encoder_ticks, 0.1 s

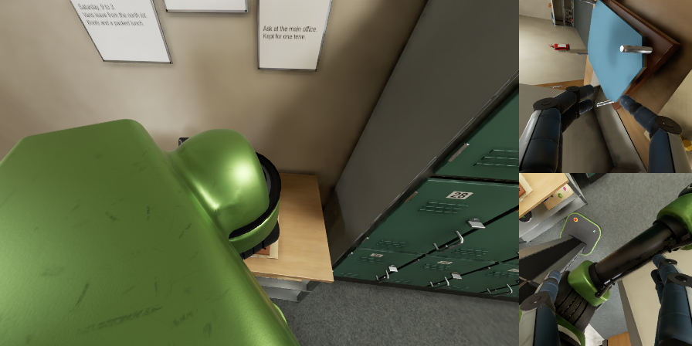R joints 23 82 133 -20 108 18, 236 -243 1355, 1 0 -100, 60 -80 1, 126, tips 0 -75 146, 12 74 147, -12 74 147. L joints 95 39 62 158 100 -102, -137 826 884, -88 1 -47, 47 -6 -88, 36, tips 0 29 145, 12 -24 146, -12 -25 146. Torso joints 548. Base. Head 66 46. Camera 65 76 1555, 28 63 -72, 91 -41 0
2306,2985,3562,1816,3280,2250,126,0,-75,146,12,74,147,-12,74,147,3131,2495,2752,3844,3190,889,36,0,29,145,12,-24,146,-12,-25,146,548,0,0,2048,2799,2570

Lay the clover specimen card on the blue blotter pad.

2306,2985,3562,1817,3280,2249,126,0,-75,146,12,74,147,-12,74,147,3118,2482,2880,3823,3256,894,34,0,26,145,12,-24,146,-12,-25,146,548,0,0,2048,2799,2570
